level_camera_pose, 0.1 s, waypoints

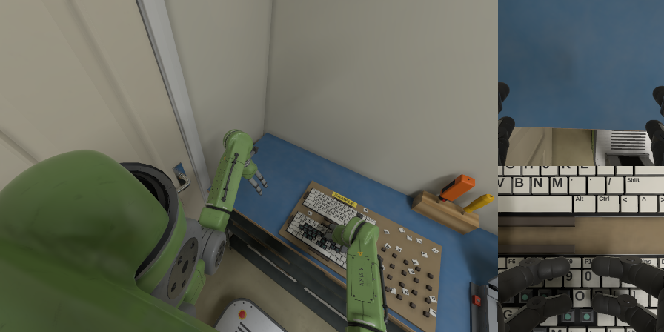R 355 755 278, 21 93 29, 82 0 -57, 16, tips 18 -16 131, 18 16 131, -18 17 130, -18 -16 131. L -5 650 486, 12 98 17, 81 0 -58, 126, tips 18 74 147, 18 -74 147, -18 -74 147, -18 74 147. Base. Camera 784, 0 75 66, 100 0 0
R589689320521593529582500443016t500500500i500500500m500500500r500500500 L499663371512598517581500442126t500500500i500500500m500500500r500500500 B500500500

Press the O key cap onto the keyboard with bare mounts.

R589688320521593529582500443007t500505500i500496500m500496500r500504500 L499663371511598517581500442126 B500501500
